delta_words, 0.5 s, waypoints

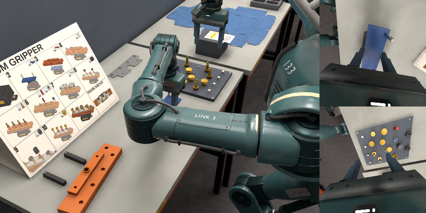R 169 530 1081, 1 100 0, -89 0 46, 74. L 16 633 846, -1 100 -1, -89 0 46, 50. Base. Camera 699, 0 60 80, 100 0 0

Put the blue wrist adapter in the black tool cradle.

R right 0 L left 1 down 11 tipaway 0 close 10 B500500500
